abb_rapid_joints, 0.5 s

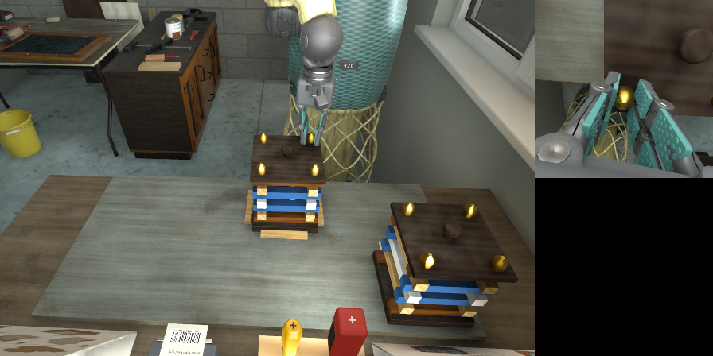R joints 158 3 16 127 -16 -33 36, 569 -114 1050, 1 0 -100, -15 -99 -1, 21. Torso joints 645. Base. Camera 1261 -151 1514, -74 -8 -67, -11 99 0
MoveAbsJ [157.9,3.2,15.8,126.7,-15.8,-33.1,35.5], vmax, fine, tool0;
g_MoveTo 20.8;
Set_torso [644.8];
Set_base [0.0,0.0,0.0];

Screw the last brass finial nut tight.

MoveAbsJ [156.1,8.6,19.5,126.6,-27.4,-35.6,17.0], vmax, fine, tool0;
g_MoveTo 36.2;
